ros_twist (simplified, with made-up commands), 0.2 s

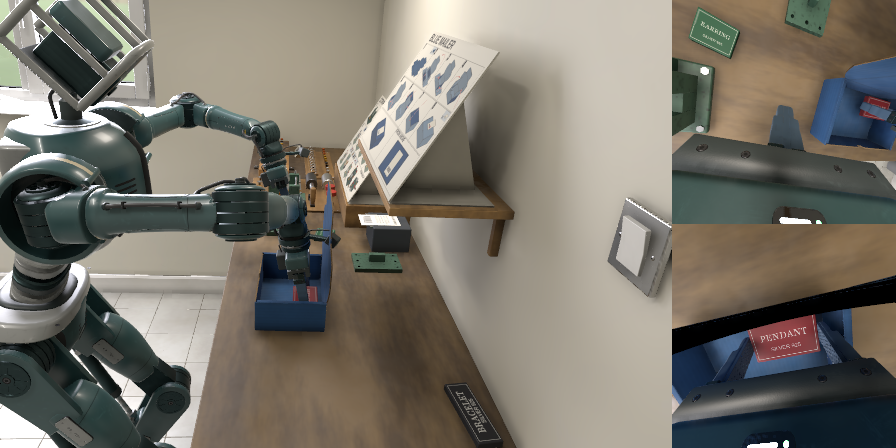R 488 -42 851, 20 -2 -98, -9 -100 0, 88. L 472 255 936, 32 -22 -92, -9 -97 21, 0. Base. Camera 360 -1093 1487, 16 90 -40, 99 -15 7

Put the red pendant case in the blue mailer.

right_twist: {linear: {x: -0.001, y: 0.000, z: -0.114}, angular: {x: 0.00, y: 0.00, z: 0.00}}
right_gripper: {position: 0.083}
left_twist: {linear: {x: 0.000, y: 0.000, z: 0.000}, angular: {x: 0.00, y: 0.00, z: 0.00}}
left_gripper: {position: 0.000}
cmd_vel: {linear: {x: 0.000, y: 0.000}, angular: {z: 0.00}}
